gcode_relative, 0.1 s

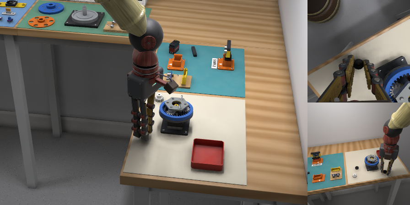R 637 169 30, 0 0 -100, 49 87 0, 22. Camera 754 -922 849, -7 83 -56, 99 10 2

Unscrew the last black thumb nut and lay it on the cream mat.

G91 G1 X0.4 Y0.0 Z-1.8 A0.0 B0.0 C0.0 S15.9
